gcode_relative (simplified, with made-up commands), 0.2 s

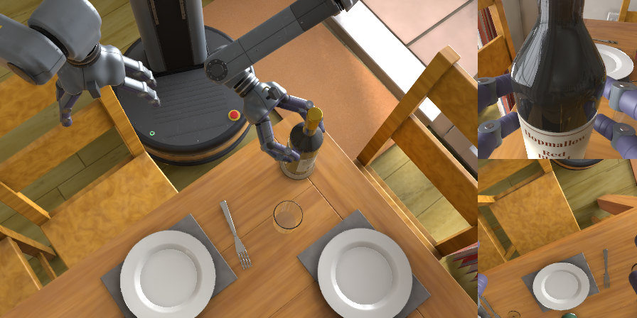R 510 -162 388, 0 0 -100, 0 100 0, 151, tips 22 -87 176, 22 87 176, -22 87 176, -22 -87 176. L 601 238 148, 77 54 -34, 58 -82 0, 74, tips 22 46 176, 22 -46 176, -22 -47 176, -22 47 176. Camera 989 -24 1282, -32 8 -94, 24 97 1

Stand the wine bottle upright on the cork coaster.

T2 G91 G1 X-2.2 Y-1.0 Z0.0 A0.0 B0.0 C0.0 S79.6
T2 M100 (thumb) 0.0 4.8 0.2
T2 M100 (index) 0.0 -4.7 0.2
T2 M100 (middle) 0.0 -4.7 0.2
T2 M100 (ring) 0.0 4.7 0.2
